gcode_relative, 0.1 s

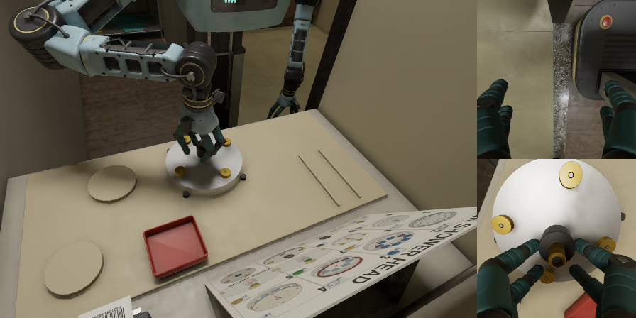R 370 -220 887, 0 0 -100, 82 57 0, 38, tips 19 -26 131, 19 28 132, -19 25 131, -19 -25 131. L 0 310 578, 0 0 -100, 0 -100 0, 112, tips 19 66 131, 19 -66 131, -19 -66 131, -19 66 131. Base. Camera 818 -359 1358, -60 33 -73, 41 91 8

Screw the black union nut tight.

T1 G91 G1 X0.0 Y0.0 Z0.0 A0.0 B0.0 C0.0 S35.2
T1 M100 (thumb) 0.0 -3.5 -0.9
T1 M100 (index) 0.0 5.0 -0.8
T1 M100 (middle) 0.0 -2.5 0.0
T1 M100 (ring) 0.0 2.8 0.1
